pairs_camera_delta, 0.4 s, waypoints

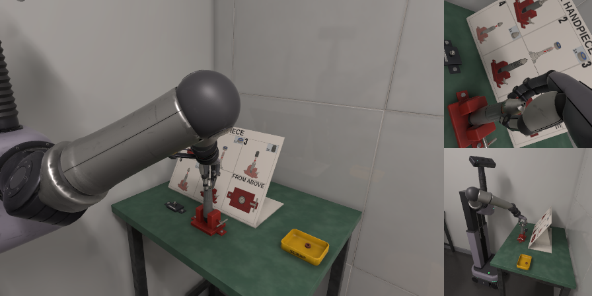R -42 108 800, -1 95 32, 22 -32 92, 20, tips 13 21 105, 20 55 106, 5 54 106, -8 33 56. Camera 509, 1 -95 -32

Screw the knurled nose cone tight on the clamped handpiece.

position x=-1 y=+1 z=-1 rotation rx=-0.1 ry=+7.6 rz=+2.7 grip=-17 thumb thumb_x=+1 thumb_y=+11 thumb_z=-3 index index_x=-1 index_y=-4 index_z=-2 middle middle_x=+0 middle_y=-5 middle_z=-3 ring ring_x=+0 ring_y=+0 ring_z=-3
